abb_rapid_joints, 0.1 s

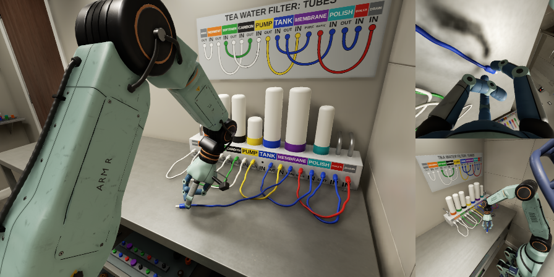R joints -1 16 107 20 64 -143, 368 87 23, -28 30 -91, -62 67 41, 31, tips 0 29 102, 18 10 147, -18 10 146. Torso joints 164. Base. Camera -52 -248 430, 80 49 -35, 50 -86 -6
MoveAbsJ [-1.5,15.9,107.4,19.7,63.8,-143.2], vmax, fine, tool0;
g_MoveTo 30.7;
Set_thumb [0.0,28.7,101.9];
Set_index [18.0,10.3,146.9];
Set_middle [-18.0,10.1,146.3];
Set_torso [164.1];
Set_base [0.0,0.0,0.0];

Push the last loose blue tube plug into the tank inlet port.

MoveAbsJ [-1.5,16.6,107.8,19.8,62.5,-143.6], vmax, fine, tool0;
Set_thumb [0.0,28.8,102.8];
Set_index [18.0,10.2,146.9];
Set_middle [-18.0,10.0,146.3];
Set_base [-0.1,0.1,0.0];
